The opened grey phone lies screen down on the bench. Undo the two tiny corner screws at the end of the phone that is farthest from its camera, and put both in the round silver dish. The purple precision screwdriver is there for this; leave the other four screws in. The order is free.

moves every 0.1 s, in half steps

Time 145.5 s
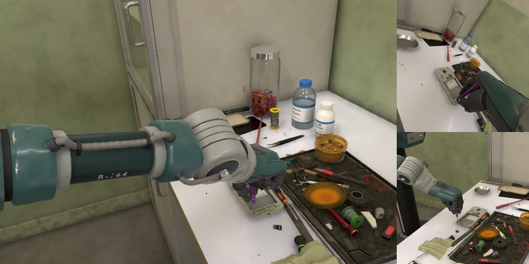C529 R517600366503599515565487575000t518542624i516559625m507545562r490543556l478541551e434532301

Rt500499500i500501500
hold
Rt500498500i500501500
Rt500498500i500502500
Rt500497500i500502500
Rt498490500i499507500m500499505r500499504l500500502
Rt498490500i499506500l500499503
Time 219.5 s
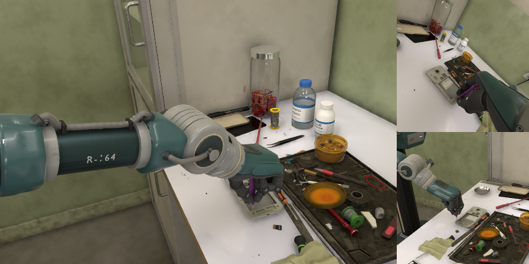C529 R517600365506599512577488563000t515539624i524556626m506551625r490541561l479540555e432529299

R499506498500442500500
R499506498500438500500e518548522
R498506501500436500500
R498506501500434500500
R499506503500432500500
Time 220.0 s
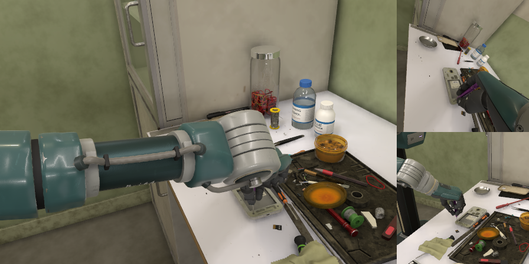C529 R518600365500599513533487593000t515539624i524556626m506551625r490541561l479540555e438537305

R499506503500440500500
R499504503500452500500
R496504500500468500500
hold
R496504500
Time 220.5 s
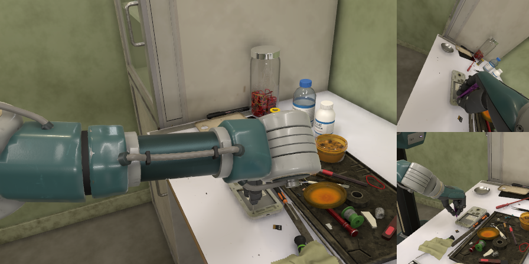C529 R518600365496599513504487599000t515539624i524555626m506551625r490541561l479540555e445540316

hold
hold
R497498502
R498492501498502501500e502490503
R497490499498520501500
R494488499500542500500
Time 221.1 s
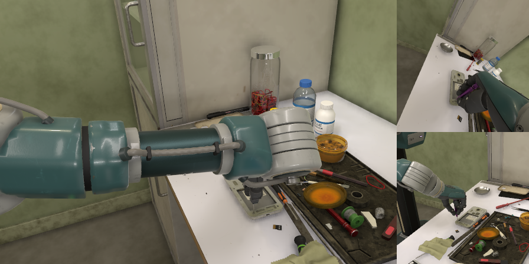C529 R519599365496599513509488599000t515539624i524555626m506551625r490541561l479540555e445539315

R491492496500566500500
R492496498500584500500
R492498503500580500500e454470446
R494496506502566499500e472466466
R496498505502556499500
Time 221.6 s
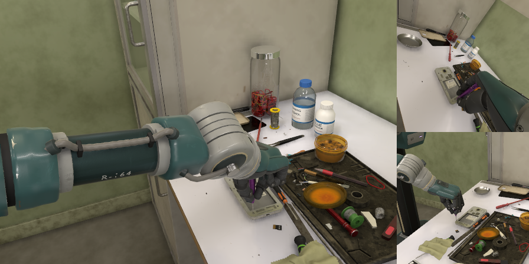C529 R517598365503599512564488576000t515539624i524555626m506551625r490541561l479540555e433532300

R495498503502552499500
R495498503500552500500
R495498503500550500500e497474499
R496498505500550500500
R496498505500550500500
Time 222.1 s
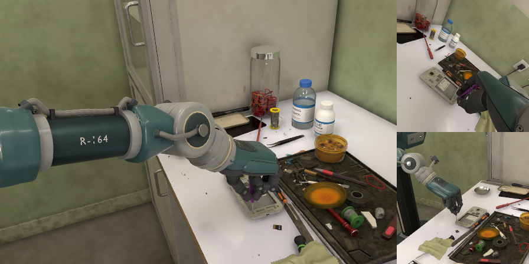C529 R517598365508599510590488542000t515539624i524555626m506551625r490541561l479540555e431527299

R496498505500560500500
R496498505500572500500
R497498507501582497500e535498537
R497498507499592498500
R500496507500602500500
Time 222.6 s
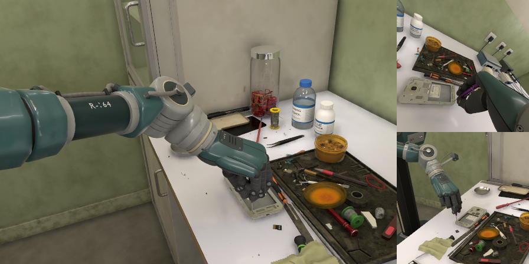C529 R517598366513599503597488481000t515539624i524555626m506551625r490541561l479540555e438527306

R500498507500606500500
R501498506500606500500e564504602
R501498506500606500500
R501498506501606502500e550514610
R499502506499606503500
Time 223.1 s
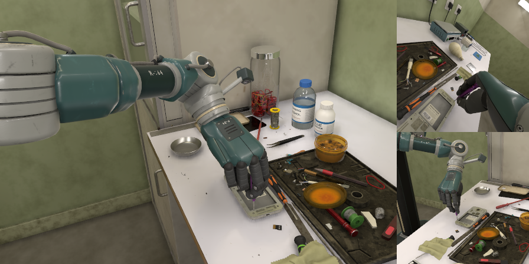C529 R518598367511599492544488411000t515539624i524555626m506551625r490541561l479540555e453529330

R500498504499604503500
R500500504501598502500
R502498503501592502500
R501498502500578500500
R498500501500562500500e506516593
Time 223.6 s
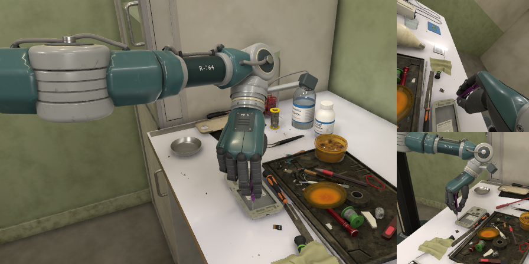C529 R519598367500599487465488407000t515539624i524555626m506551625r490541561l479540555e458537355

R497498499
R497494499499500498500
R496496498499486498500
hold
hold
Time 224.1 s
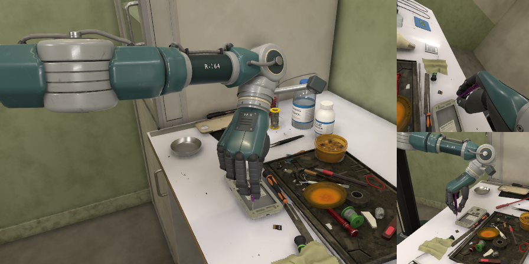C529 R519598367500599486457487411000t515539624i524555626m506551625r490541561l479540555e458536358

R497498502
hold
R496500500
R497502499
R498506501
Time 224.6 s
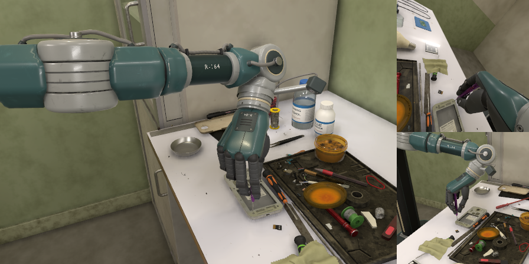C529 R519598367500599486457487410000t515539624i524555626m506551625r490541561l479540555e458536359

R498506501
R498504501
R497502499
R496502500
R496502500
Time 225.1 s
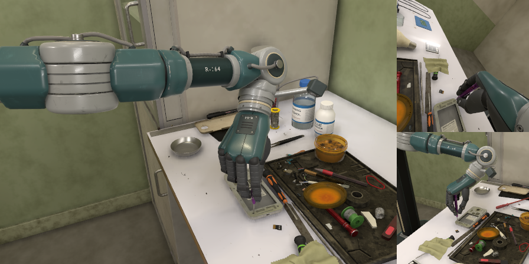C529 R519600367500599486457487410000t515539624i524555626m506551625r490541561l479540555e458537359

hold
hold
hold
R497502502501498502500
R496504500500488500500
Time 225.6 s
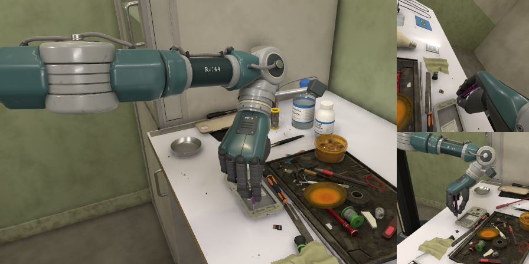C529 R519600367499599486458487410000t515539624i524555626m506551625r490541561l479540555e458537359

R494504501500472500500
R493504500500454500500
R493504500500440500500e495476435
R493504500500434500500
R493504500500432500500
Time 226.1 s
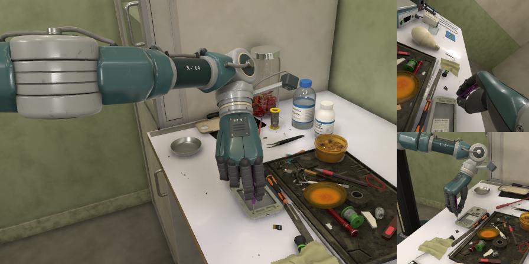C529 R518600367506599488501487401000t515539624i524555626m506551625r490541561l479540555e457532346

R494504499500432500500
R493506497500430500500e482478433
R493504497498430501500
R493504497498430501500
R493506497500432500500
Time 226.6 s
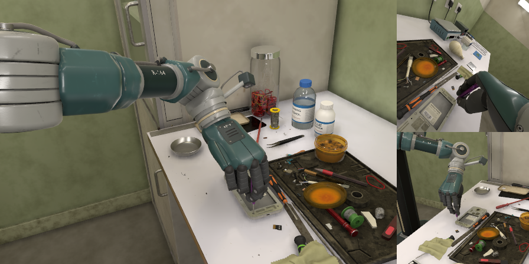C529 R518600367511599493557487419000t515539624i524555626m506551625r490541561l479540555e452527329

R493506497500432500500
R493506497500432500500e465496432
R493506497498430501500
R495506496500430500500
R495506496500430500500
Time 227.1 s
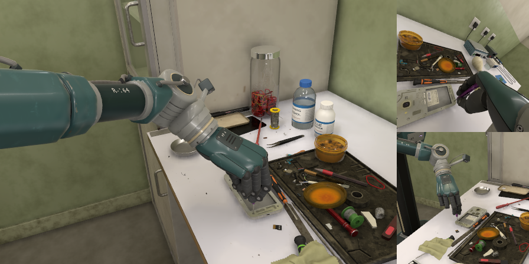C529 R517600366514599501592487464000t515539624i524555626m506551625r490541561l479540555e443526312

R495506496500432500500e460504447
R495506496498432501500
R497506495498432501500
R497506495500432500500
R497506495500436500500
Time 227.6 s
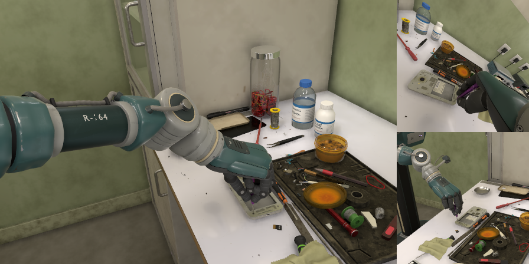C529 R517600366511599508597488521000t515539624i524555626m506551625r490541561l479540555e434526301

R498506497500440500500
R498506497500446500500e495500496
R500506496500450500500e499512498
R500506496500454500500e497530495
R499506498500452500500
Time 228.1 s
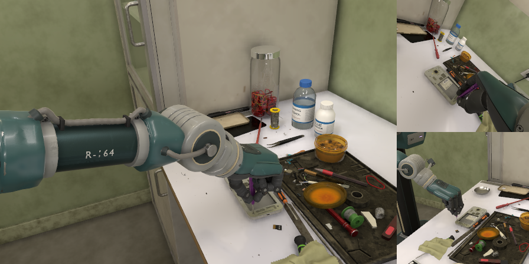C529 R517600365507599512579487560000t515539624i524555626m506551624r490541561l479540555e432528299

R499508498498446501500
R499506498498440501500
R498506501500436500500e524552527
R498506501500432500500
R500506500500430500500
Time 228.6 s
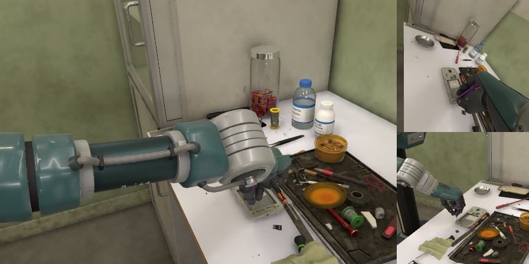C529 R518599365500599513538488592000t515539624i524555626m506551624r490541561l479540555e437537304

R498506501500434500500
R498506501500446500500
R496506500500462500500
R496506500498480501500
hold
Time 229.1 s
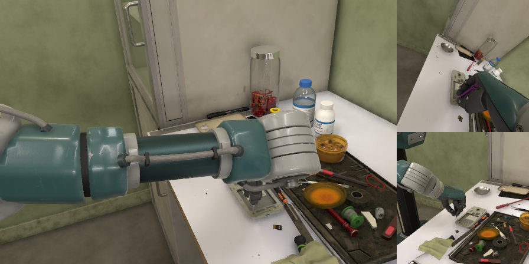C529 R518600365496599513505487599000t515539624i524555626m506551624r490541561l479540555e445541316

hold
R497498502
R498492501500502500500
R497490502500520500500e488488477
R494490499500542500500e469482451
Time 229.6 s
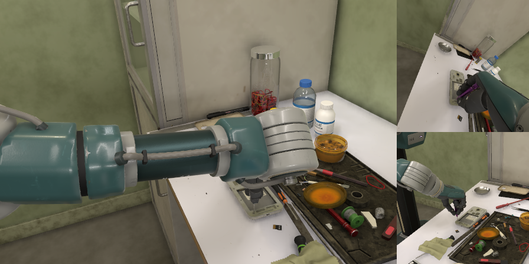C529 R519599365496599513513488598000t515539624i524555626m506551625r490541561l479540555e444540314

R490492499500566500500
R491496501500582500500
R493496504500580500500e455470448
R494496506502568499500e470468467
R496498505502558499500e482472478
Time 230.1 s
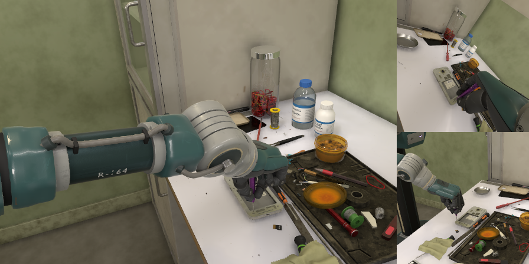C529 R517598365505599512568488573000t515539624i524555626m506551625r490541561l479540555e433533300

R495500503500554500500
R495498503500552500500
R495496503500552500500e497478499
R495498503500552500500
R496498505500552500500
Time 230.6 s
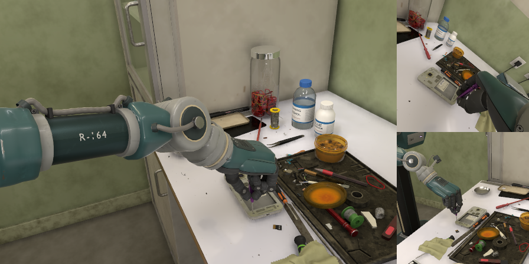C529 R517598365509599509592488536000t515539624i524555626m506551625r490541561l479540555e431528299

R496500505500562500500
R498498504502576499500
R500496507501590497500e541500543
R500498507499598498500
R501498509500604500500
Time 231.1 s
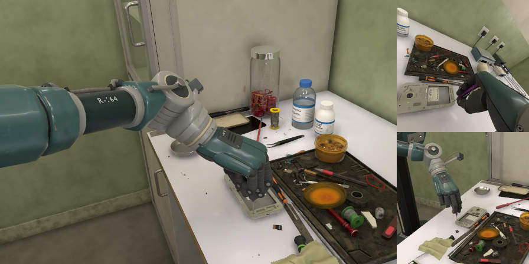C529 R517598366514599501594488467000t515539624i524555626m506551625r490541561l479540555e439528307

R500498507500606500500e565500596
R501498506500606500500
R500496504498606501500
R500498504499606503500e548518610
R500500504501606502500
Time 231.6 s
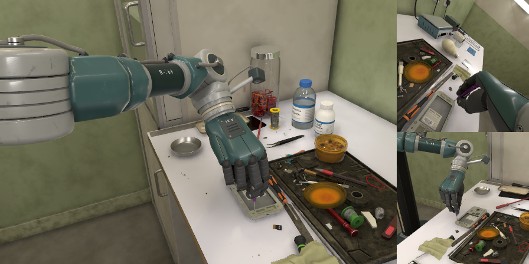C529 R518598366509599490531487406000t515539624i524555626m506551625r490541561l479540555e453531331

R500500504501602502500
R499502503501596502500
R499498503501588502500
R500498500500574500500e508516599
R500498500500554500500
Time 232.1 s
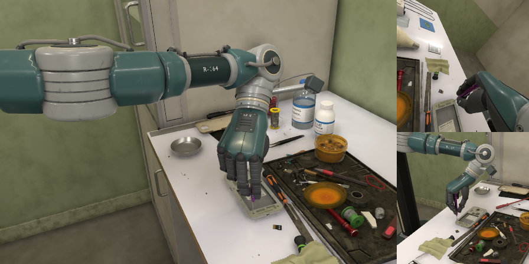C529 R519598367499599486458487410000t515539624i524555626m506551625r490541561l479540555e458537356

R498496501499520498500
R496498500500494500500e499492498
R496496498500488500500
R496496498500494500500
hold
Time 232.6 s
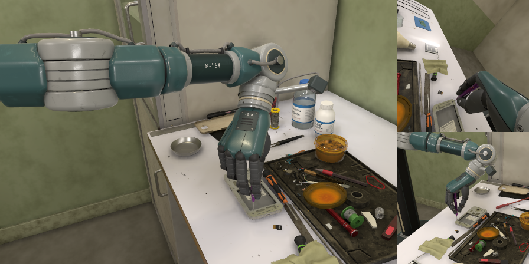C529 R519598367499599487457487411000t515539624i524555626m506551625r490541561l479540555e458536359

hold
R498502501
R498506501
R497508502
R496504500
R496504500
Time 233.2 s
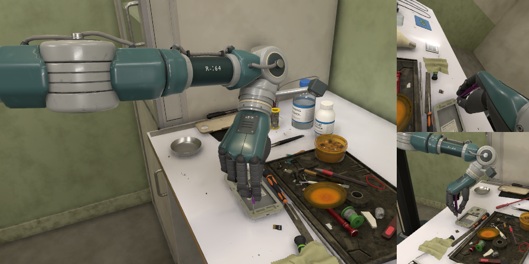C529 R519599367499599486457487411000t515539624i524555626m506551625r490541561l479540555e458537360

hold
R497502502
hold
hold
hold
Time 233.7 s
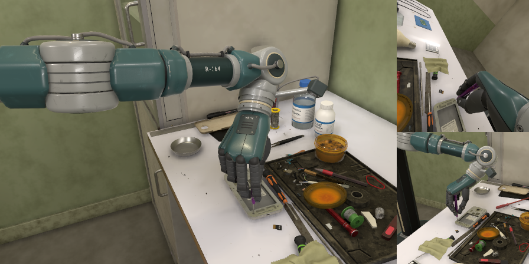C529 R519600367499599486457487411000t515539624i524555626m506551625r490541561l479540555e458537360

R496504500500486500500
R496504500500472500500
R494504499500454500500
R494504499500440500500
R493504500500432500500
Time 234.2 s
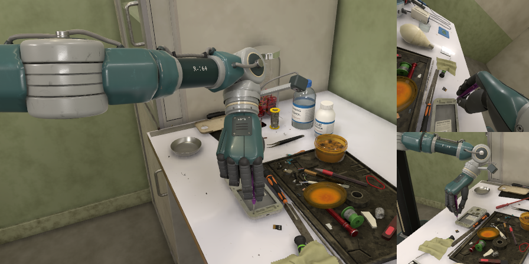C529 R519600367504599487490487401000t515539624i524555626m506551625r490541561l479540555e458534350

R493504500500432500500
R493504500500432500500
R493504497500432500500e481476432
R493506497500430500500
R493506497500430500500
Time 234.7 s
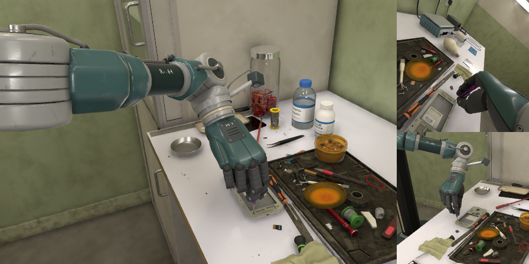C529 R518600367511599492546488412000t515539624i524555626m506551624r490541561l479540555e454528332

R493506497500430500500e470488434
R493506497498432501500
R493504497498432501500
R495504496500432500500
R494506494500430500500e460502436
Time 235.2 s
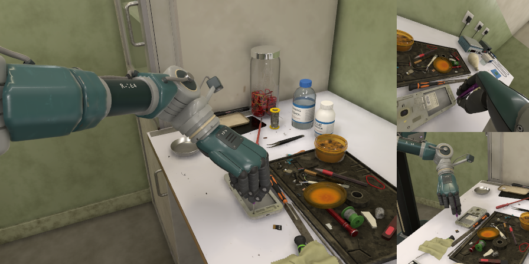C529 R517600366513599499587488453000t515539624i524555626m506551624r490541561l479540555e445526316

R495506496500430500500e456498438
R495506496500432500500
R495506496500432500500
R497506495498432501500
R497506495498432501500
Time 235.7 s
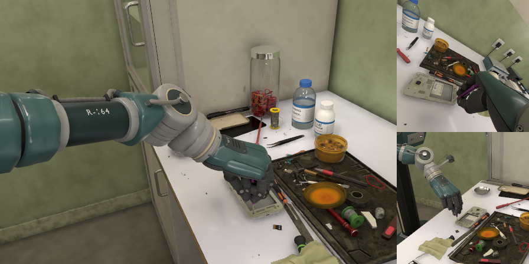C529 R517600366512599506599488509000t515539624i524555626m506551624r490541561l479540555e435526303

R497506495500436500500
R497506495500440500500
R500506496500446500500
R500506496500450500500e498512497
R501506497500454500500e501532497
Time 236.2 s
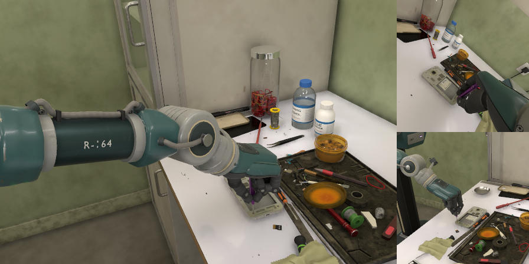C529 R517600365507599511583488554000t515539624i524555626m506551624r490541561l479540555e432526300

R498508497500452500500
R499508498498446501500
R499506498498440501500
R500506500500436500500e524550527
R499506498502432499500
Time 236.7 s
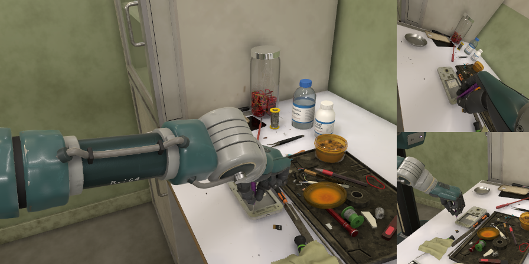C529 R518600365502599513549488587000t515539624i524556626m506551624r490541561l479540555e435535302

R499506498500430500500
R498506501500434500500
R498506501500446500500
R497506502500462500500
R496506500498480501500
